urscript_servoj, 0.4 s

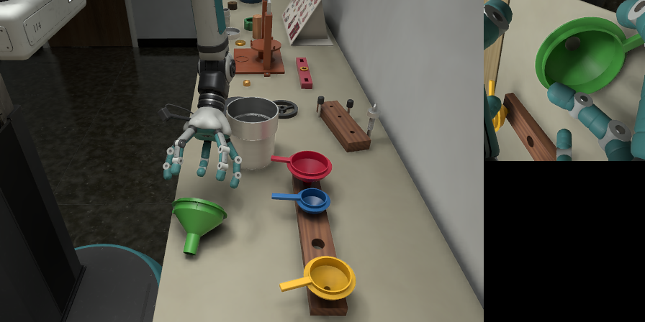R joints -14 66 108 -62 52 21, 435 -84 873, -13 -75 -65, 56 49 -67, 89, tips 0 -75 147, 72 -24 147, -4 -5 133, -45 61 147, -72 -23 147. Torso joints 860. Base. Camera 526 -740 1413, 0 80 -61, 100 0 0
servoj([-0.2463, 1.1496, 1.8900, -1.0831, 0.9038, 0.3698])
rq_move(111)
set_thumb([0.000, -0.075, 0.147])
set_index([0.072, -0.024, 0.147])
set_middle([-0.004, -0.005, 0.133])
set_ring([-0.045, 0.061, 0.147])
set_little([-0.072, -0.023, 0.147])
set_torso([0.860])
set_base([0.000, 0.000, 0.0000])

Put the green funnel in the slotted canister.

servoj([-0.3058, 1.3158, 1.8146, -1.2368, 0.9553, 0.5736])
set_thumb([0.000, -0.076, 0.147])
set_ring([-0.045, 0.062, 0.147])
set_little([-0.071, -0.023, 0.147])
